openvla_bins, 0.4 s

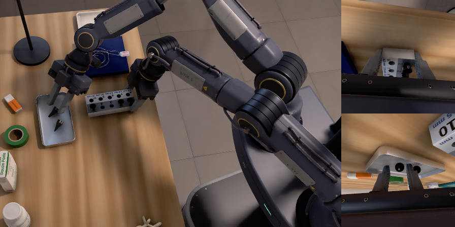R -326 -24 1219, -48 81 34, 80 56 -22, 31. L -115 -46 1264, -43 52 74, 25 85 -46, 60. Camera 1941, 11 -49 -86

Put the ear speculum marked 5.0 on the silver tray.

129 127 125 128 128 128 73 128 128 128 128 128 128 124
